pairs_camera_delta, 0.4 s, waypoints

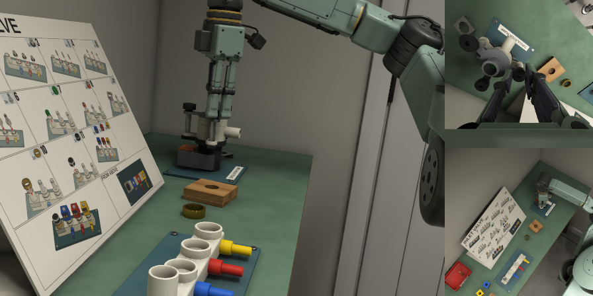R -13 -77 908, -10 97 22, 38 24 -89, 24. Base. Camera 261, 10 -97 -21

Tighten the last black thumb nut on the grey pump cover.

position x=+0 y=+0 z=+0 rotation rx=+3.1 ry=-28.6 rz=-6.3 grip=+15 | base forward=+0 left=+0 turn_left=+0.0
